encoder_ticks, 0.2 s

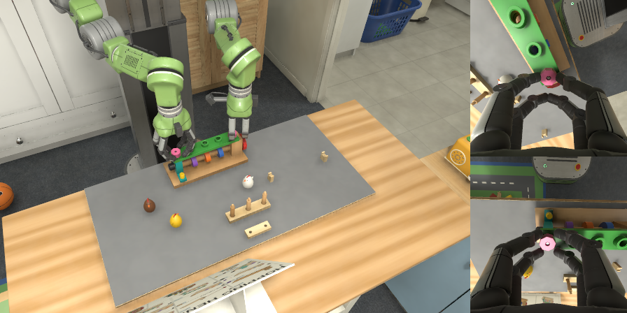R joints -17 -27 78 53 49 -132 -28, 447 -89 112, 0 0 -100, -6 100 0, 17, tips 18 -16 146, 18 16 147, -18 16 146, -18 -16 146. L joints -15 -25 74 58 51 -136 39, 450 101 111, 0 0 -100, -89 45 0, 19, tips 19 17 145, 18 -18 145, -18 -6 141, -18 4 141. Torso joints 762. Base. Camera 1131 -249 869, -59 30 -75, 43 90 2
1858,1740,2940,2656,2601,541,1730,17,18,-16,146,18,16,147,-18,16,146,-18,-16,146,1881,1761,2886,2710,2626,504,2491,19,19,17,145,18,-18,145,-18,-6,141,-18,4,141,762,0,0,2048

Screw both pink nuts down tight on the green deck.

1859,1739,2940,2657,2601,541,1730,16,18,-16,146,18,16,146,-18,17,147,-18,-16,146,1877,1782,2863,2720,2637,488,2353,4,19,-13,129,18,25,118,-18,23,122,-18,-23,123,762,0,0,2048
